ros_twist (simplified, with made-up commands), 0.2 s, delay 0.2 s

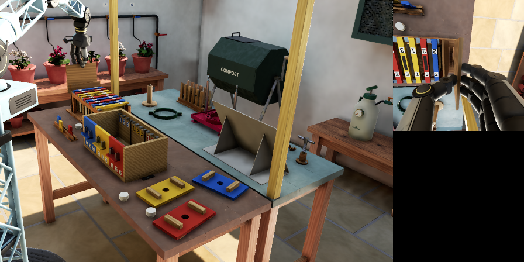R 977 170 278, 6 7 -100, 61 79 9, 2, tips 0 -13 175, 30 13 178, 0 13 178, -30 13 178. Base. Camera -967 -970 832, 90 20 -40, 25 -97 7

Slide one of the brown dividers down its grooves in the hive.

twist: {linear: {x: -0.075, y: -0.078, z: 0.108}, angular: {x: 0.00, y: 0.00, z: 0.00}}
gripper: {position: 0.000}
thumb: {thumb_x: 0.000, thumb_y: 0.000, thumb_z: 0.000}
index: {index_x: 0.000, index_y: 0.000, index_z: 0.000}
middle: {middle_x: 0.000, middle_y: 0.000, middle_z: 0.000}
ring: {ring_x: 0.000, ring_y: 0.000, ring_z: 0.000}
cmd_vel: {linear: {x: 0.000, y: 0.000}, angular: {z: 0.00}}
